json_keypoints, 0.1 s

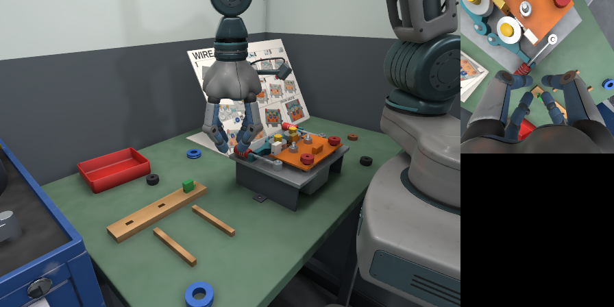R 436 94 126, -1 0 -100, 15 99 0, 31, tips 0 -25 157, 25 0 158, 0 25 158, -25 0 157. Base. Camera 133 524 364, 52 -72 -45, -82 -58 -1
{"arm": {"points": [436.4, 93.5, 245.9, 431.8, 68.6, 125.8, 439.4, 118.8, 125.9], "thumb": [0.0, -24.9, 157.3], "index": [24.7, 0.0, 157.6], "middle": [0.0, 24.9, 157.8], "ring": [-25.0, 0.0, 157.2]}, "base": [0.0, 0.0, 0.000]}

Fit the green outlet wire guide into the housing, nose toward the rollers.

{"arm": {"points": [471.2, 128.1, 225.8, 467.9, 103.1, 105.7, 475.1, 153.3, 105.8], "thumb": [0.0, -24.5, 157.7], "index": [25.1, 0.0, 157.8], "middle": [0.0, 25.0, 157.7], "ring": [-25.1, 0.0, 157.2]}, "base": [-0.1, 0.0, 0.000]}
